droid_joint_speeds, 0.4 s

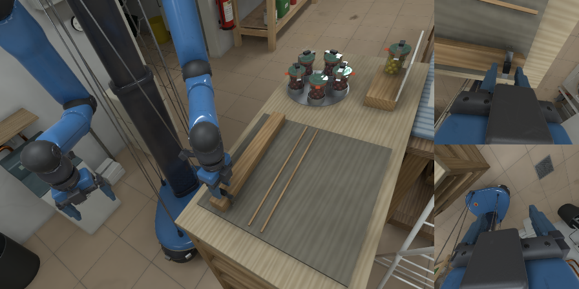R joints 17 -16 128 0 -112 -17, 315 -288 135, 0 0 -100, 0 -100 0, 94. L joints -24 9 91 0 -100 49, 459 48 77, 0 0 -100, 42 -91 0, 40. Torso joints 830. Base. Camera 871 -75 719, -65 23 -73, 51 84 -19

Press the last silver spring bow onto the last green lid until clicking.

[0.00, 0.00, 0.00, 0.00, 0.00, 0.00, 0.00, 0.00, 0.00, -0.09, 0.00, 0.09, 0.00, 1.00, 0.000, 0.000, 0.000, 0.000]
